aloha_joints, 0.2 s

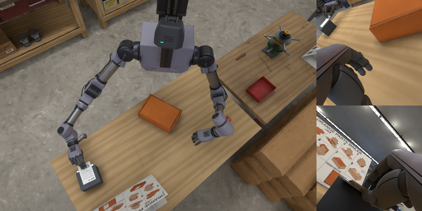R joints 26 39 47 137 -57 -105, 628 -443 879, 74 43 -53, 45 27 85, 0, tips 15 43 123, 21 57 125, 5 57 125, -11 40 59, -27 38 53. L joints 10 29 123 68 -109 -50, 406 272 905, 1 7 -100, -11 99 7, 74, tips 15 -2 124, 25 -91 125, 5 -91 126, -15 -91 122, -37 -90 109. Torso joints 433. Base. Camera 819 -44 2190, -43 2 -90, -6 100 5
[0.170, 0.499, 2.144, 1.181, -1.895, -0.868, 0.77, 0.015, -0.002, 0.124, 0.025, -0.091, 0.125, 0.005, -0.091, 0.126, -0.015, -0.091, 0.122, -0.037, -0.090, 0.109, 0.445, 0.676, 0.828, 2.395, -0.999, -1.825, 0.00, 0.015, 0.043, 0.123, 0.021, 0.057, 0.125, 0.005, 0.057, 0.125, -0.011, 0.040, 0.059, -0.027, 0.038, 0.053, 0.433, 0.000, 0.000, 0.000]

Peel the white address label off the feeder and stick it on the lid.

[0.165, 0.498, 2.150, 1.181, -1.895, -0.865, 0.77, 0.015, -0.002, 0.124, 0.024, -0.091, 0.125, 0.005, -0.092, 0.125, -0.015, -0.092, 0.122, -0.037, -0.091, 0.109, 0.392, 0.710, 0.895, 2.425, -0.974, -1.802, 0.00, 0.016, 0.052, 0.120, 0.020, 0.050, 0.122, 0.005, 0.050, 0.122, -0.011, 0.041, 0.058, -0.027, 0.039, 0.052, 0.433, 0.000, 0.000, 0.000]
